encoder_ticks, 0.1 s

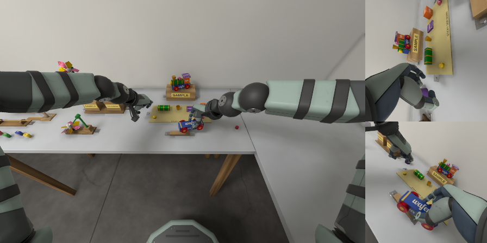R joints 137 31 53 115 32 -2 -10, 499 -38 75, -8 36 -93, 97 24 1, 16, tips 14 18 104, 13 56 105, 6 38 53, -8 36 47. L joints 140 24 28 98 22 -6 -62, 601 184 47, 21 26 -94, -76 65 1, 22, tips 14 -15 90, 13 -64 91, 5 -37 62, -8 -34 55. Torso joints 540. Base. Head 0 47. Camera 134 0 473, 68 0 -73, 0 -100 0
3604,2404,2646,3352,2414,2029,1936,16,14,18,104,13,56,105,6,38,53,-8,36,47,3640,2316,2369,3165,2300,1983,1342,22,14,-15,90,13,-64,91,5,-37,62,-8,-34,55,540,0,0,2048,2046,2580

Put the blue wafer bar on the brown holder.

3607,2343,2663,3364,2462,2091,2075,1,16,33,100,15,40,100,6,38,52,-8,36,47,3640,2316,2369,3165,2300,1983,1341,22,14,-15,90,13,-64,91,5,-37,62,-9,-34,55,540,0,0,2048,2045,2580
